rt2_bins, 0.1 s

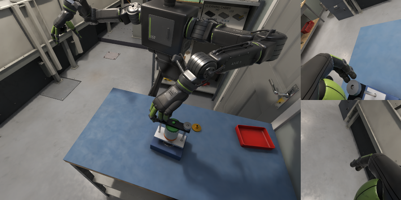R 438 -375 271, -1 0 -100, 92 -39 -1, 96, tips 15 -12 123, 24 105 124, 6 106 125, -10 40 66, -21 39 60. L 531 285 203, -1 1 -100, -87 50 1, 37, tips 15 -21 124, 24 -73 126, 6 -73 125, -10 -41 65, -22 -39 59. Base. Camera 829 422 639, -57 -37 -74, -57 82 2

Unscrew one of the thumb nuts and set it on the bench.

0 128 128 128 128 128 128 0 128 128 128 128 128 128 128 128 128 128 128 128 128 128 128 128 128 128 128 128 95 156 128 128 128 128 128 128 128 128 128 128 128 128 128 128 128 128 128 128
